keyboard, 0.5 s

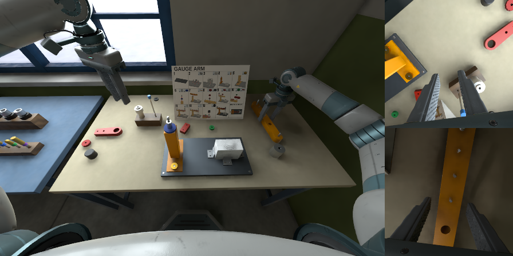R 434 542 527, 0 100 0, 99 0 13, 66. L -261 294 386, 0 100 0, -89 0 45, 34. Base. Head 0 50. Camera 568, 0 77 64, 100 0 0

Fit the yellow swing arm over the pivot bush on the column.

R> f7
